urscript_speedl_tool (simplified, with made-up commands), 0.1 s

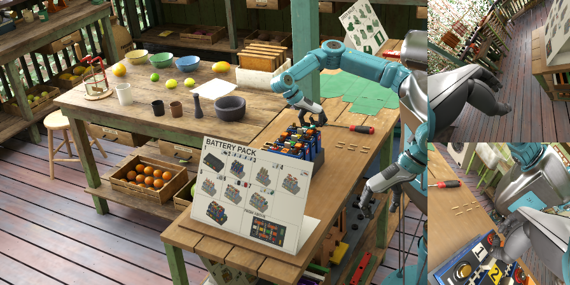R 257 997 1697, 0 100 0, 96 0 -29, 7, tips 17 31 106, 18 63 108, 7 43 74. L 312 841 996, 0 100 0, 99 0 13, 43, tips 15 -18 125, 21 -76 126, 5 -76 126. Base. Camera 2036, -6 51 86, 99 12 0

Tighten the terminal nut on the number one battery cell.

right: speedl(in_tool([0.003, 0.003, 0.016, 0.00, 0.00, 0.00]), a=5)
right: rq_move(235)
right: set_thumb([0.000, 0.000, 0.000])
right: set_index([0.000, 0.000, 0.000])
right: set_middle([0.000, 0.000, 0.000])
left: speedl(in_tool([0.000, 0.000, 0.000, 0.00, 0.00, 0.00]), a=5)
left: rq_move(141)
left: set_thumb([0.000, 0.000, 0.000])
left: set_index([0.000, 0.000, 0.000])
left: set_middle([0.000, 0.000, 0.000])
set_base([0.000, 0.000, 0.00])
